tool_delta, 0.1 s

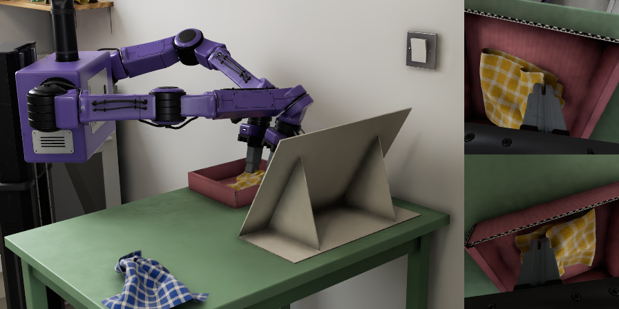R 87 633 1941, -32 95 4, -78 -23 -58, 2. L 37 641 2013, -17 97 -19, 77 25 59, 3. Base. Camera 685, -1 28 96, 100 3 0

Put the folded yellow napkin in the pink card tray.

R501497502506500499498 L501504501499500500503 B500500500
